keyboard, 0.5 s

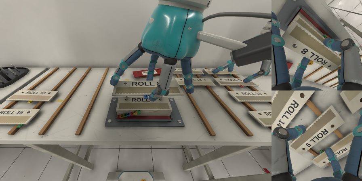R 389 187 293, 0 100 0, 1 0 100, 57, tips 0 -36 123, 94 0 110, 0 35 123, -94 0 110. L 34 126 148, -15 99 0, -1 0 -100, 42, tips 0 26 123, 86 0 117, 0 -29 123, -79 0 120. Base. Head 0 43. Camera 233, 0 68 73, 100 0 0

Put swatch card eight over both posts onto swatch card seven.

L> a1 f7 w8 x15
